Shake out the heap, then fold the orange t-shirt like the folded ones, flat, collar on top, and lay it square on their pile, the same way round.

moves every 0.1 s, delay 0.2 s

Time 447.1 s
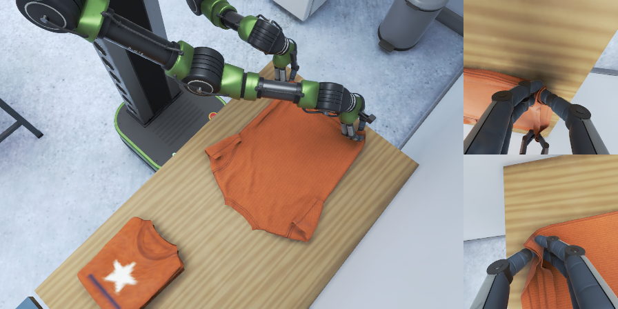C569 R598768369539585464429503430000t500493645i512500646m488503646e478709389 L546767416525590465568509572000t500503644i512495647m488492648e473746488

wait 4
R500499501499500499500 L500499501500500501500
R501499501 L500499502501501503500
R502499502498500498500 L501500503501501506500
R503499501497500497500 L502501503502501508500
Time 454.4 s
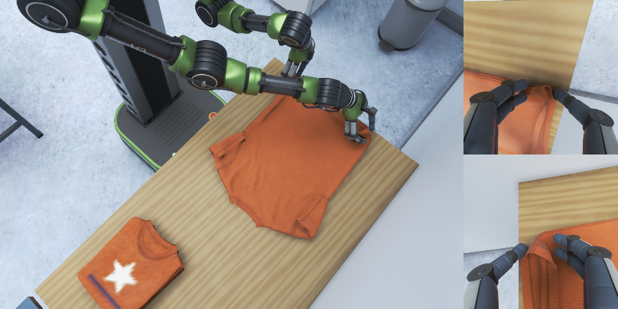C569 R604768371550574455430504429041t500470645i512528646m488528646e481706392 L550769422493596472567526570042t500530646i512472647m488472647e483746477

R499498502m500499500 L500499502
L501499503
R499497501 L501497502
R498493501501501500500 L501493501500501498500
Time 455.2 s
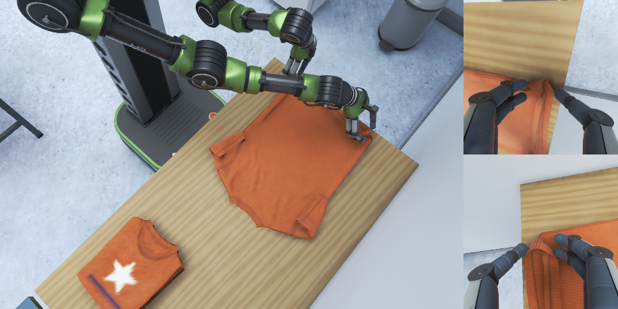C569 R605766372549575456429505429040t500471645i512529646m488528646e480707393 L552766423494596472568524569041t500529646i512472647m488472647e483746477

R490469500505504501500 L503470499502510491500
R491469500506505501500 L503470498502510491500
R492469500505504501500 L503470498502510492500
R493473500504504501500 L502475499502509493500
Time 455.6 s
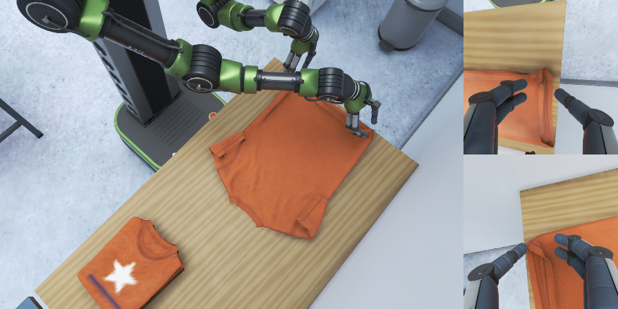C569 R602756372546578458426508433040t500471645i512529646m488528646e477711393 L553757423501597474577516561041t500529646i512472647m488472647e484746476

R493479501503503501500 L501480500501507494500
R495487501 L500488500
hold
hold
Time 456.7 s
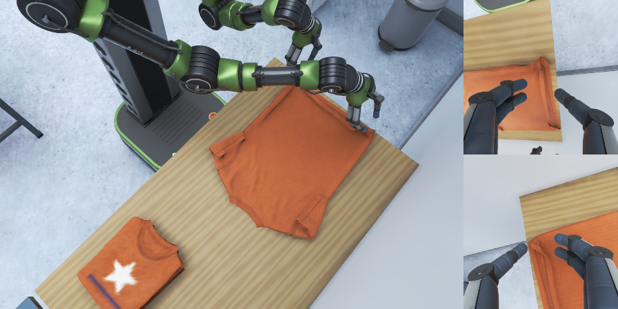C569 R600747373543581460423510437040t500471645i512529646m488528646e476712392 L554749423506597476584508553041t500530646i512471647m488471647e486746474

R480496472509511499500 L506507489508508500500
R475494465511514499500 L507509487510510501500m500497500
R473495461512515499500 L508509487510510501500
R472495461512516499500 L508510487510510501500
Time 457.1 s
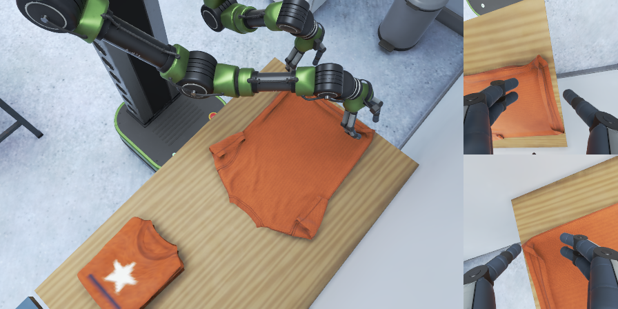C569 R595747366541584463418516445059t500462645i512537646m488537646e474715390 L556750420504598482588505548069t500543646i512458647m488458647e488746471

R471496461512516500500 L508510488509510501500
R471496460512517501500 L507511489508509501500
R470497460512517501500 L507511490507507501500
R470498460512517501500 L506512491505506501500
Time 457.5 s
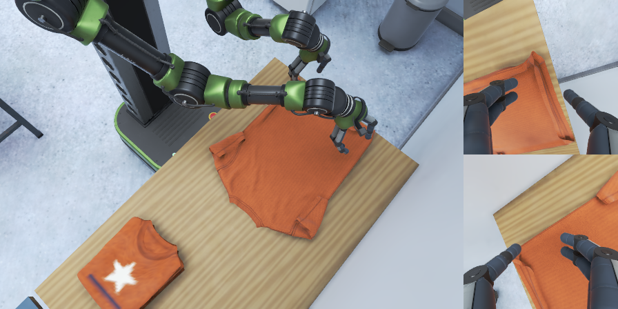C569 R586745353535588468410523463059t500461645i512537646m488538646e469719385 L559754416501600493593501537069t500544646i512458647m488457647e492744467

R470498460511516502500 L506512491504504500500
R470499459511516503500 L505512492502503500500
R469499459511517503500 L504512494
R469500459511517503500 L504512495
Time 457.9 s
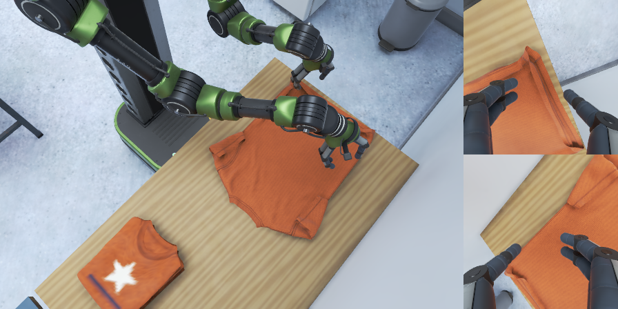C569 R576745340528593475404525484059t500461645i512537646m488538646e465721379 L562758413500600500595500531069t500544646i512458647m488457647e493744464

R468500460510517504500 L503512495
R468501459510517504500 L503513495
R468502459510517505500 L503513496
R467503458510517506500 L503514497
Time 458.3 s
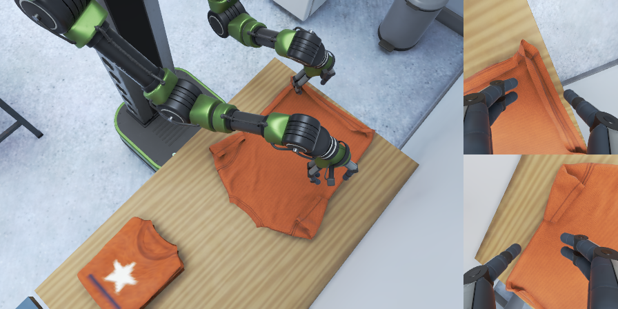C569 R566745326520596482403522506059t500461645i512537646m488538646e462721373 L563763411500600500595500530069t500544646i512458647m488457647e494744464

R467503459509517506500 L502514497
R469503462508516506500 L501513498
R475503469507513505500 L500510498
R482502479505509504500 L500507499
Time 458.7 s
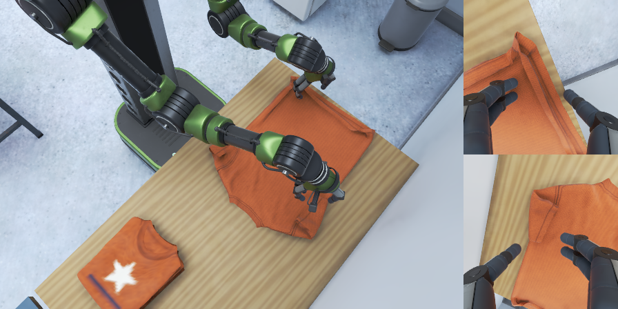C569 R555747313512599490405514528059t500461645i512537646m488538646e461719366 L564767410500600500595500530069t500544646i512458647m488457647e494744464

R489501489
R495499496
hold
hold
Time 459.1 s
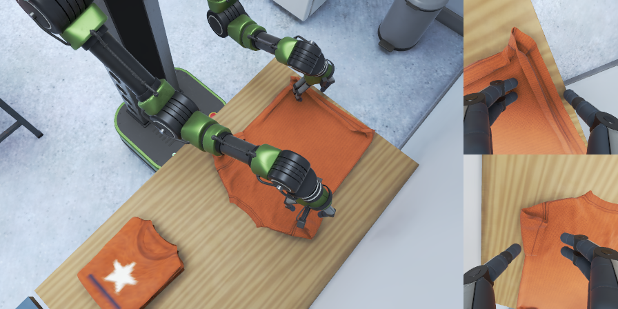C569 R549748306507600495408508538059t500461645i512537646m488538646e460718362 L564770409500600500595500530069t500544646i512458647m488457647e493744464

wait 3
R500499501
hold
hold
R500499500 L503499504
L507499507
L513499512
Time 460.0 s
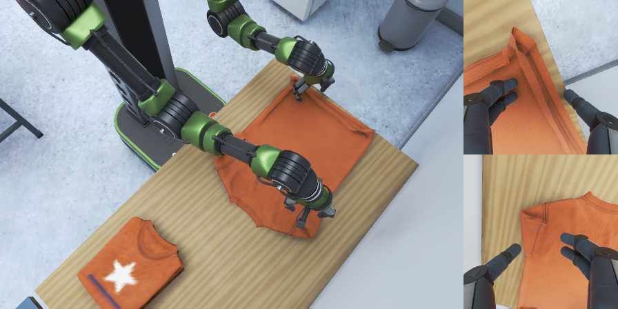C569 R549748306507600495408508538059t500461645i512537646m488538646e460717362 L564770409500600500595500530069t500544646i512458647m488457647e493744464

L518499514
L522499513
L524499508
L524500500
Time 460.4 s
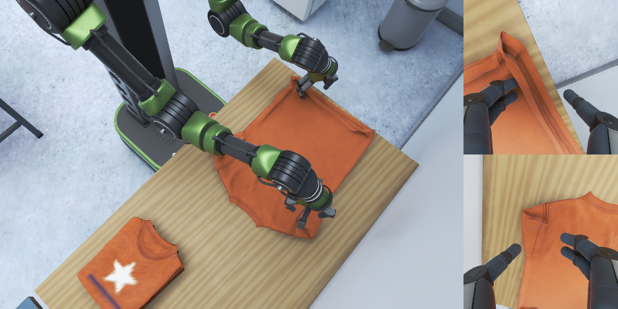C569 R550748305507600495408508538059t500461645i512537646m488538646e460717361 L568770412500600500595500530069t500544646i512458647m488457647e494744465

L523500491
L522499486
L521499483
L520499482
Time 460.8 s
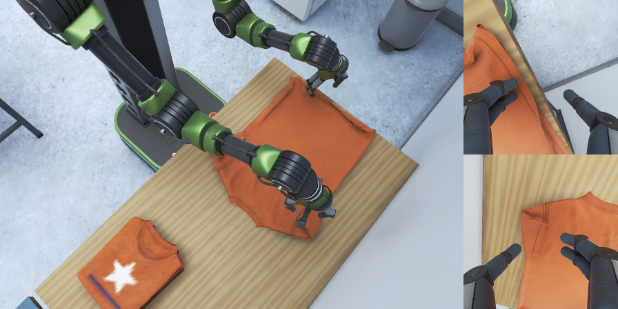C569 R550748305507600495408508538059t500461645i512537646m488538646e460717361 L576770413500600500595500530069t500544646i512458647m488457647e499742463

L520499482
L520499482
L521499482
L521499482
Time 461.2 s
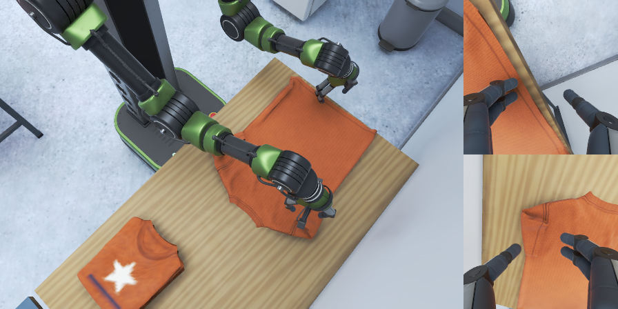C569 R550748305507600495408508538059t500461645i512537646m488538646e460717362 L584770407500600500595500530069t500544646i512458647m488457647e505739457

L521499482
L521499482
L521498482
L521498482
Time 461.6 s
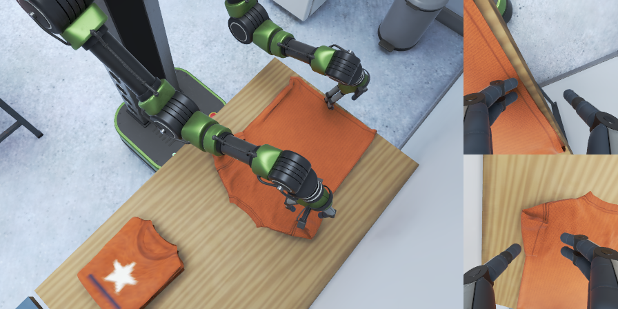C569 R550748305507600495408508538059t500461645i512537646m488538646e460717362 L591770401500600500595500530069t500544646i512458647m488457647e511735451

L521499482
L521499482
L521499482
L521498482
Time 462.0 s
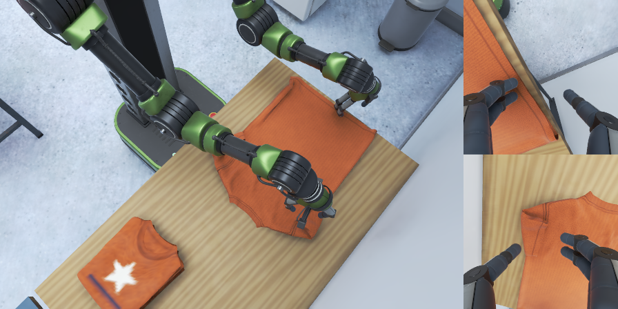C569 R550748305507600495408508538059t500461645i512537646m488538646e460717362 L598770395500600500595500530069t500544646i512458647m488457647e518730446

L521499483
L520499483
L520498483500501500500
L517491484500504500500
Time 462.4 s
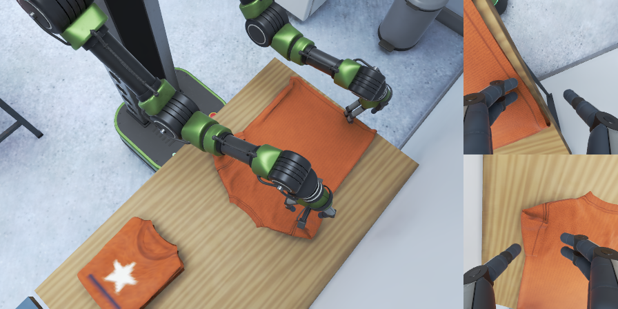C569 R550748305507600495408508538059t500461645i512537646m488538646e460717362 L606770388500600500595500530069t500544646i512458647m488457647e524723440

L514484486500507499500
L508478489500510499500
L505474492500512499500
L502472494500513500500
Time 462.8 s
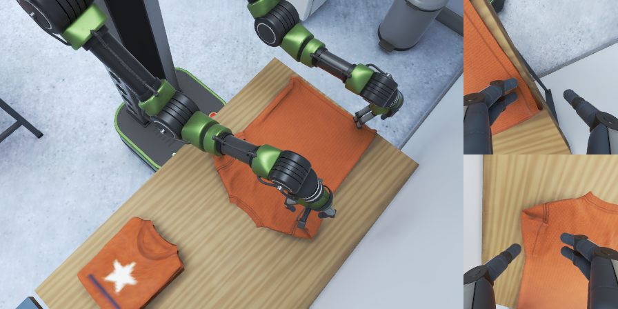C569 R550748305507600495408508538059t500461645i512537646m488538646e460717362 L612768383500600501596500527069t500544646i512458647m488457647e530716435

L501472495500513500500
L500476497500512500500
L499480498500509500500
L499488500500506500500
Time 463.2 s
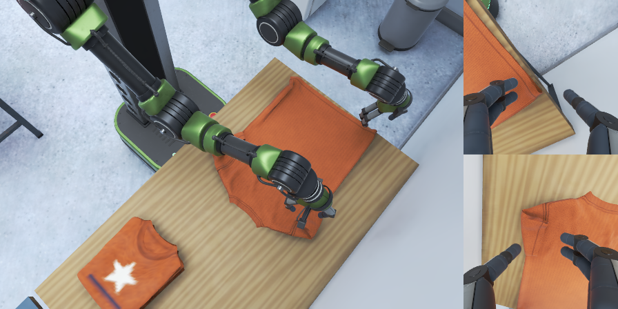C569 R550748305507600495408508538059t500461645i512537646m488538646e460717362 L614760380500600501599500513069t500544646i512458647m488457647e531714434

hold
L499497501
hold
hold
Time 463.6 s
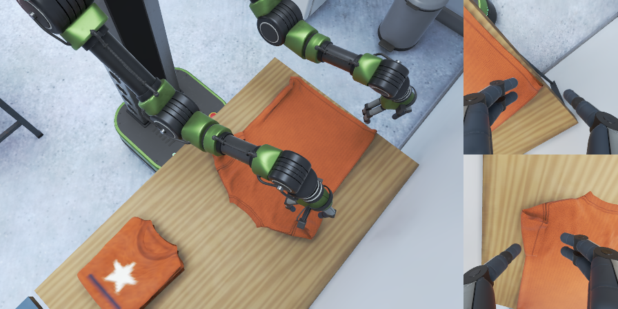C569 R550748305507600495408508538059t500461645i512537646m488538646e460717362 L614755380500600501600500504069t500544646i512458647m488457647e531714435

hold
R501500499t500505500i500495500m500495500 L498499498499503500500t500492500i500508500m500508500
R503500498500500501500 L498500496499506500500t500488500i500512500m500512500
R506501495501501502500t500505500i500495500m500495500 L497500494500511500500t500492500i500507500m500507500
R508503493502501502500t500504500i500496500m500495500 L496501492500514500500t500491498i500507499m500507499
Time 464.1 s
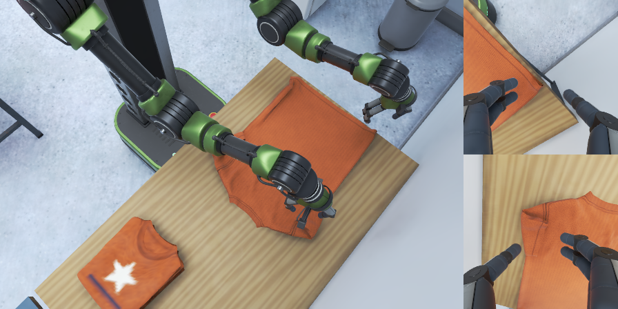C569 R550748305507600495408508538058t500462645i512537646m488537646e460717362 L614755379500600501600500503067t500542646i512459647m488459647e531714435

R510505492502501502500t500509498i500494499m500494499 L496502490500517500500t500497500i500503500m500503500
R510507492502501502500t500502500i500498500m500498500 L495504490499518500500t500490498i500508499m500508499
R510510492502501502500t500509498i500493499m500493499 L495505489499519500500t500479494i500516496m500517496
R509513492502501502500t500497501i500501501m500501501 L495507490499519500500t500502500i500500501m500500501
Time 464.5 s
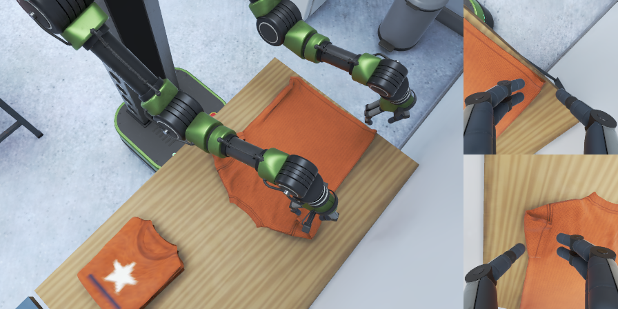C569 R552749303504600497408505539044t500469645i512531646m488530646e463713359 L613755377500600501599500489045t500531645i512469646m488468646e531715435

R509517492501500502500t500497501 L495510489499518500500t500509502i500495501m500495501
R508521492501500502500 L494513489499517500500i500492502
R506526494i500501500 L494517490499515500500
R504528496 L494520491500513500500
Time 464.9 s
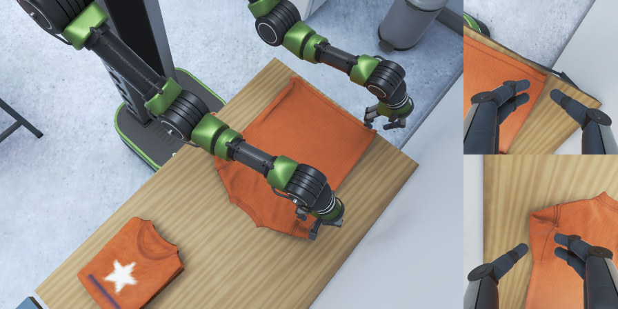C569 R556753300501600499408502540041t500471645i512529647m488529647e467707356 L611758373500600500595500468036t500526644i512474646m488474646e530716435

R502531498 L494523493500510500500
R501531499 L495524495500507500500
R500526500 L496522497
R499520500 L497517498499502500500
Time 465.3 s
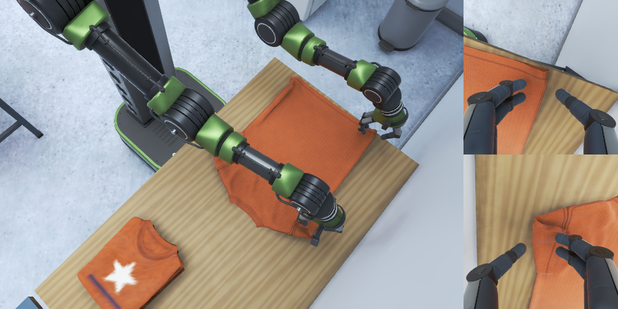C569 R558763298500600500408500540044t500469646i512530647m488530647e470701354 L610765370500600500588500453044t500531645i512470646m488470646e530716435

R498512501 L498510499
hold
hold
hold
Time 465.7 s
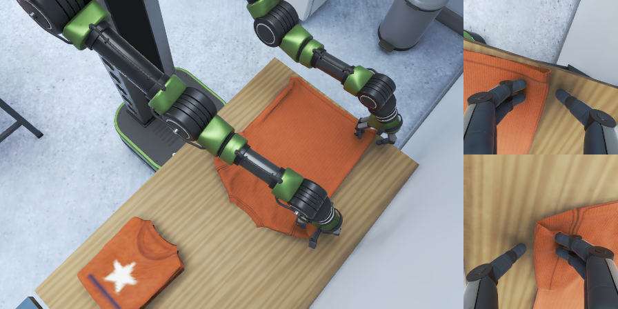C569 R559770298500600500408500540044t500469646i512530647m488530647e472698353 L609771369499600500587500450044t500531645i512470646m488470646e529717436

hold
hold
Rt500505500i500495500m500495500 L498501501t500496500i500504500m500504500
R497502502
R496502502t500505500m500495500 L498501502500500499500t500496500i500504500m500504500
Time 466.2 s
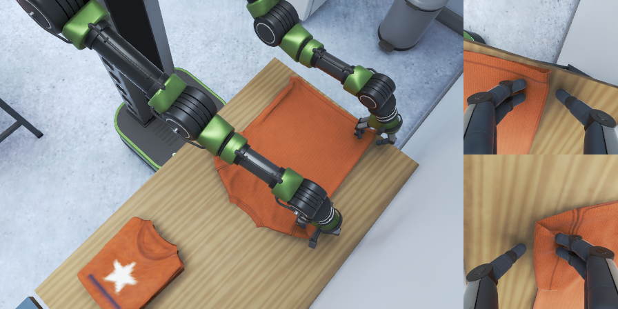C569 R559770298500600499408500540044t500469646i512530646m488530647e472697353 L609771369499600499586500450044t500531645i512470646m488470646e529716436

R496502502t500505500i500495500m500495500 L498501502t500496500i500504500m500504500
R496502502t500505500m500495500 L498501502t500496500i500504500m500504500
Rt500505500i500496500m500495500 L498501502t500496500i500504500m500504500
R497502502t500505500i500496500m500495500 L498501502t500496500i500504500m500504500
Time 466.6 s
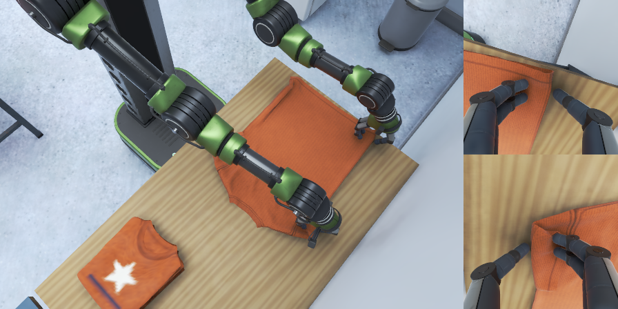C569 R558770298500600499408500540033t500475646i512525646m488526647e471699353 L609771369500600499586500450036t500527645i512474646m488474646e529717436

R497502502t500505500i500496500m500495500 L498501501t500496501i500504501m500504501
R496502503t500505500i500496500 L497501501t500496501i500504501m500504501
Rt500505500i500496500m500496500 Lt500495500i500504500m500504500
Rt500505500m500496500 L497502502t500494500i500505500m500505500
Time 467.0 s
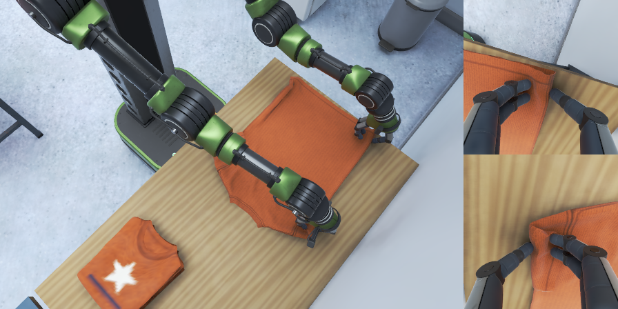C569 R558770298500600499408500540023t500481646i512521646m488521646e471700354 L608771369500600499586500450027t500522645i512478646m488478646e528718436

R497501502t500505500i500496501m500496501 Lt500494500i500505500m500505500
R497501502t500505500m500496501 L498502502t500494500m500505500
R496502502t500505500i500496500m500496500 L498502502t500494500i500505500m500505500
R496502502t500506500i500495500m500494500 L498502502t500494499i500505500m500505500
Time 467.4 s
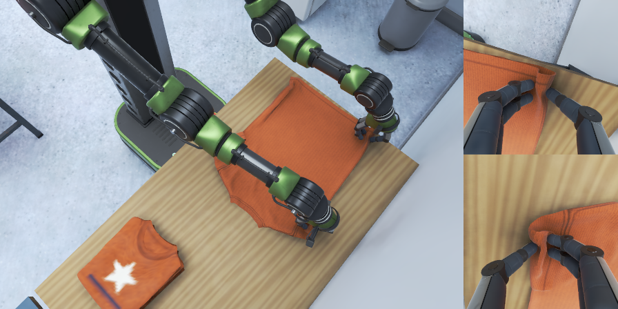C569 R557771299500600499408500540014t500486646i512518646m488517646e470702354 L607771369500600499586500450018t500516646i512482646m488482646e528718437

Rt500506500i500495500 L498501502t500494499m500504500
R497502502t500506500i500495500m500495500 Lt500495500i500504500m500504500
Rt500506500i500495500m500494500 Lt500495500i500504500m500504500
Ri500494500 Lt500495500i500504500m500504500
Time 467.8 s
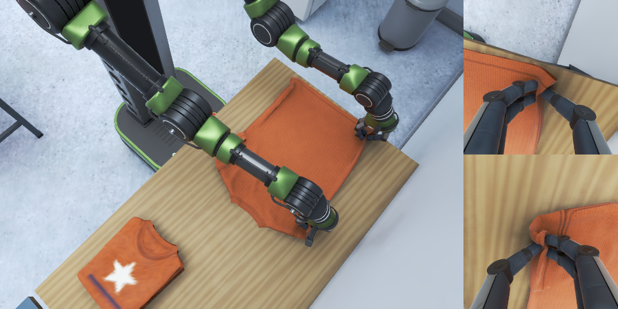C569 R556770299500600499408501540005t500492646i512514647m488513647e469703355 L607771370500600499586500450005t500509645i512487646m488487646e527719437

Rt500503498i500494499m500496499 Lt500495500i500504500m500505500
Rt500502498i500493499m500498499 Li500505500m500505500
Rt500516492i500489495m500488495 Lt500498499i500506500m500506500
Rt500528483i500480490m500479490 Li500506499m500502499
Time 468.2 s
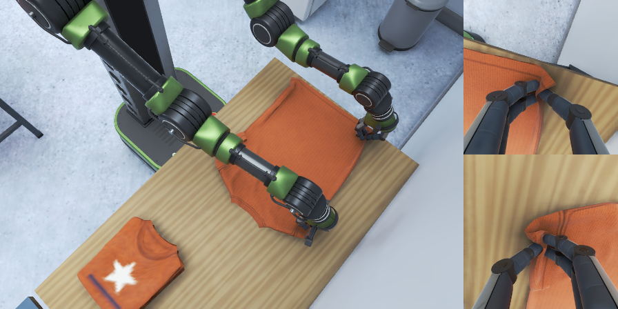C569 R556770299500600499408501540000t500494647i512512648m488511648e469704355 L607771370500600499586500450000t500505646i512490647m488489647e527719437

Rt500536474i500473484m500471484 Lt500490495i500506497m500506497
Rt500535475i500474485m500472485 Lt500477487i500515492m500516492
Rt500534476i500474486 Lt500468479i500524487m500525487
L499502501t500466475i500526485m500527485
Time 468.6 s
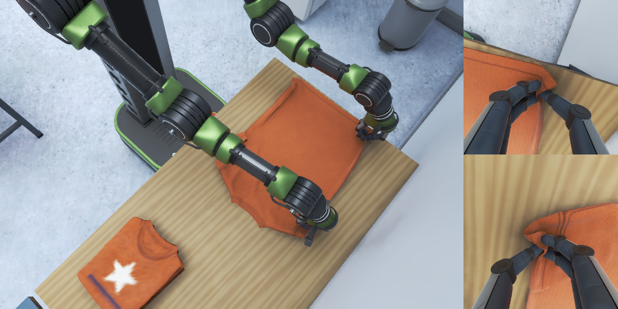C569 R556770299500600499408501540000t500496646i512509646m488509646e469704355 L607771370500600499586500450000t500505646i512492647m488491647e527719437

Lt500467476
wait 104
R498498502 L499499501
R498494502499500499500 L499496501499500499500
R496488503498500498500 L498493502498500498500
R494482505497500497500 L497489503497500496500
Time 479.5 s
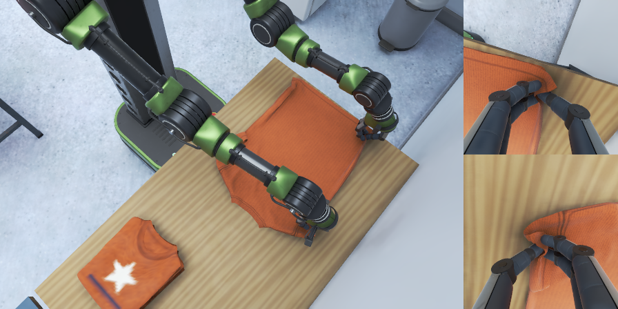C569 R556770299500600499408501540000t500497645i512508646m488508647e469704355 L607771370500600499586499450000t500503645i512493646m488492646e527719437

R492478506496500496500 L496486504496500495500
R491478508496500495500 L495485505495500495500
R490480509495500494500 L495486505495500495500
R489481510495500494500 L494488506495500494500
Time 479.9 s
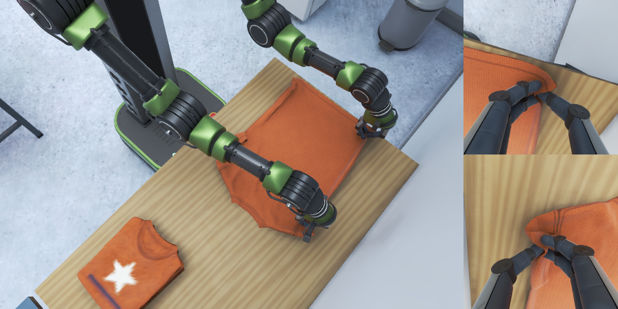C569 R555765300504600496408505539000t500497645i512509646m488508647e465710358 L606768370504600496586494450000t500503645i512493646m488492646e525722439

R487483511495500494500 L493489507495500494500
R486484512494500494500 L492490508494500494500
R484486513494500494500 L491491508494500494500
R483489514494500493500 L490493509494500493500
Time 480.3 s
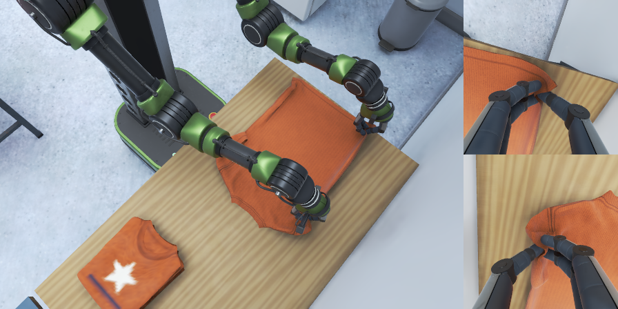C569 R552759303510599491409513539000t500497645i512509646m488508647e459719363 L605764372510599490586486450000t500503645i512493646m488492646e520727443

R482493515494500493500 L490495509494500492500
R482497515493500493500 L489498510493500492500
R482500516493500493500 L489499509493500493500
R482501515493499493500 L489500510493499493500
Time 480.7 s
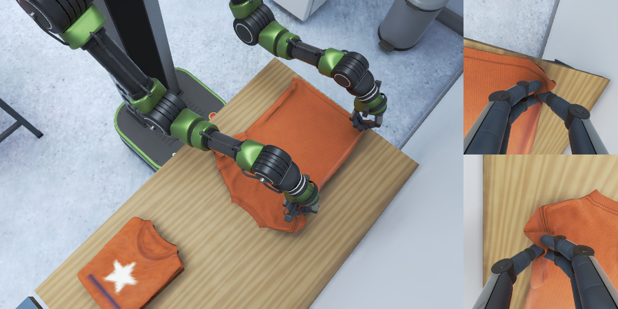C569 R547755307518597484410523538000t500497645i512509646m488508647e451728369 L602762375518597484584476451000t500503645i512493646m488492646e515733448

R481502515493499493500 L489501509494499493500
R481503515493499493500 L489501509494500493500
R481505515493499493500 L489502509493500492500
R482506515493500493500 L489502509493500492500
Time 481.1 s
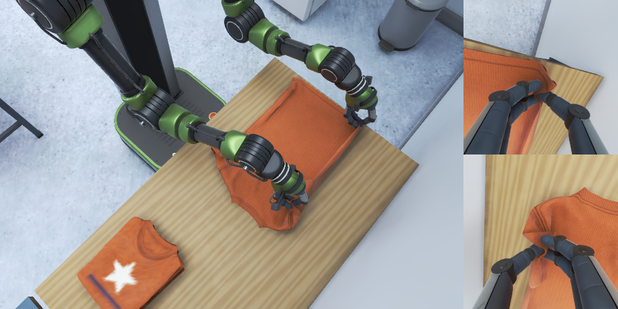C569 R541756313527593475413534534000t500497645i512509646m488508647e442735376 L599762378527593475582465455000t500503645i512493646m488492646e508738455

R483508515493500492500 L489504509493500492500
R483510514494500492500 L489505509493500493500
R484513513494500493500 L489507509493500493500
R486515511494500493500 L490508508494500493500
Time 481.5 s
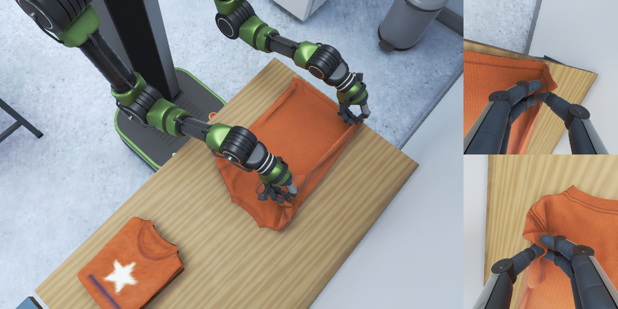C569 R535758317535588468416544531000t500497645i512509646m488508647e432741383 L595763380535588468578454458000t500502645i512493646m488492646e500742461

R489514509495500494500 L492508507495500494500
R491511507496500496500 L493506505496500496500
R494506504497500497500 L496504503498500497500
hold
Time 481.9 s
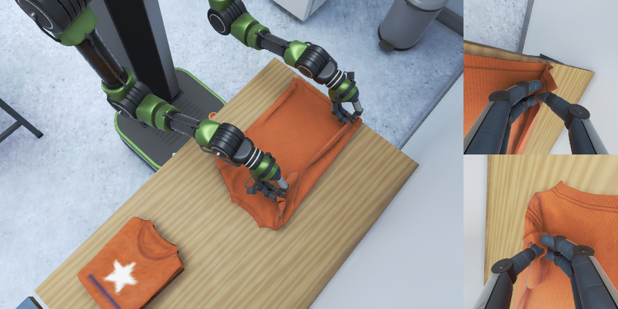C569 R531762321541583463419552528000t500497645i512509646m488508646e422744389 L593765383541583462574446461000t500502645i512493646m488492646e494744467

hold
hold
L499499501
hold
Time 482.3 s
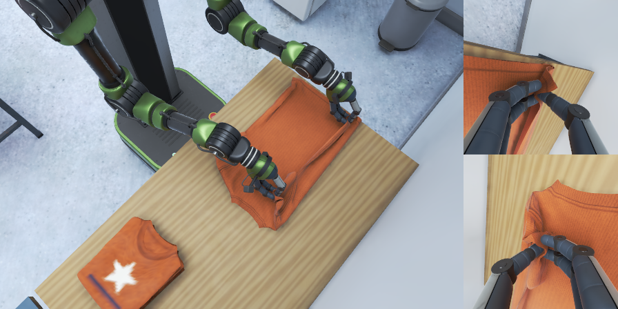C569 R530764321543582461420554527000t500497645i512509646m488508646e419745391 L592766383543582461573444462000t500502645i512493646m488492646e492745469

L499499501
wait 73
R498500501
R497501502501500501500 L499500501500500501500
R495501504
R494501505501500501500 L499501501501500501500
R493502506501500501500 L498501501501500501500
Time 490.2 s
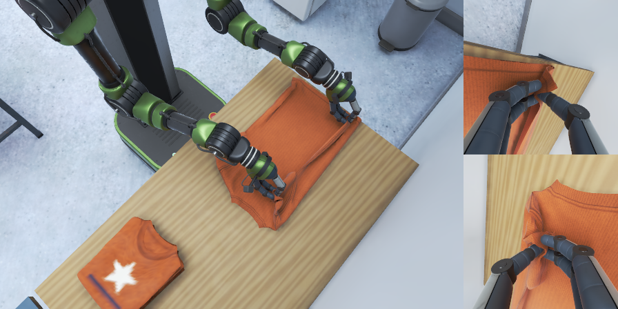C569 R530764321542582461420554527000t500497646i512509646m488508646e419745391 L592766383542582462573444462000t500502645i512493646m488492646e492745469

R493502506501500501500 L498501501501500501500
R494502505501500501500 L498501501501500501500
R495501504501500501500 L499500501501500501500
L499500501
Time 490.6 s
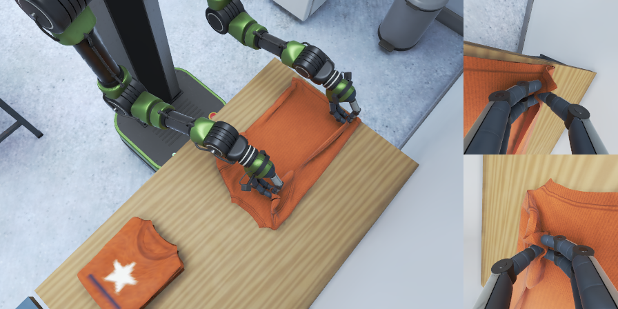C569 R528765323541583462419553527000t500497646i512509646m488508646e418745392 L592767383541583462574445461000t500502645i512493646m488492646e492745469

hold
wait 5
R499500501500500501500 L499499501500500501500
R499499501503500503500t500528480i500479489m500478488 L499499501503500503500t500473481i500521488m500522488
R499499501505499506500t500509492i500493496m500493495 L499499501505500506500t500492492i500506495m500507495
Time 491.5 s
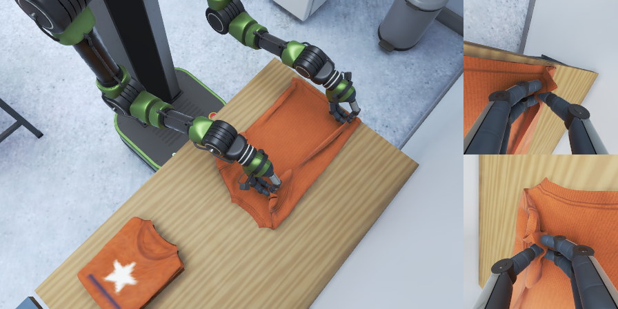C569 R527765324540584463419551528000t500497646i512509646m488508646e417745392 L591767384540584463575447461000t500502645i512493646m488492646e492745468

R498499501507499508500t500487499i500509500m500509499 L499499501507500508500t500514500i500490500m500491500
R498500501508499510500t500481500i500514501m500514500 L499500501508500509500t500520501i500485501m500486501
R498500501508499510500t500480501i500516501m500515501 L499499501509500509500t500522502i500484502m500484502
R499499501508499510500t500489501i500509501m500509501 L498499501509500509500t500512501i500491501m500491501
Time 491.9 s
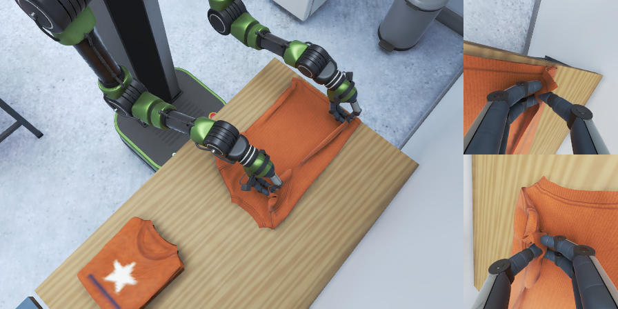C569 R527765324536587467416546529000t500494644i512509645m488509645e419745391 L591767384536587467577452458000t500505643i512492645m488491645e494744466

R499499501508499510500t500497500i500503500m500503500 L498499501508500510500t500503500i500497500m500497500
R499499501508499510500i500499500 L498500502508500510500
R498500501508499510500t500501500m500499500 L499499502508500510500
R499499501508499509500 L498499502509500509500
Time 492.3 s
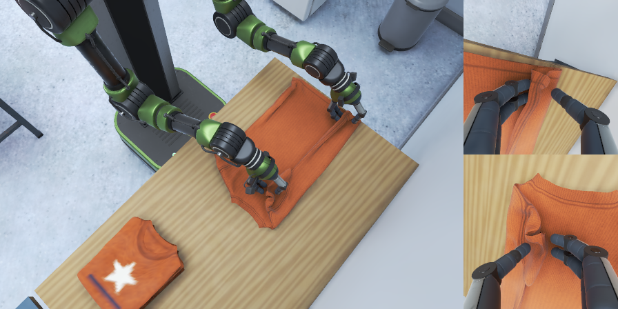C569 R526766325526594476411533532030t500476645i512523646m488523646e425743387 L591768384526593476582465454030t500524646i512477647m488477647e499742462

R498500501508499509500 L498499501508500509500
R498500502508499508500 L497501501508500509500
R496501503509499510500 L496501503509500510500
R494502505511499512500 L495501505511500511500
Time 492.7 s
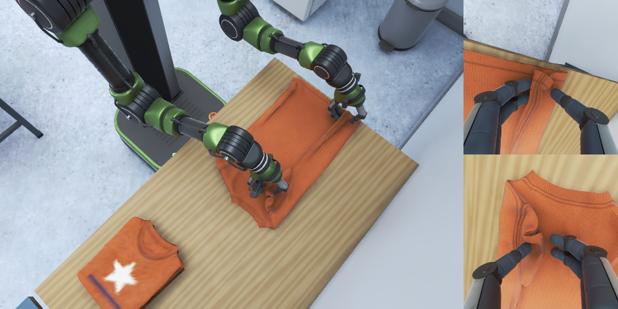C569 R526766325516598485408520534028t500477645i512522646m488522646e431741383 L590768385516598485585479452029t500523645i512478646m488478647e504740458

R491501508510499511500 L491501508510501510500
R488501511507499508500 L488500511507501508500
R485501513504498504500 L484500513
R484500515 L483499515
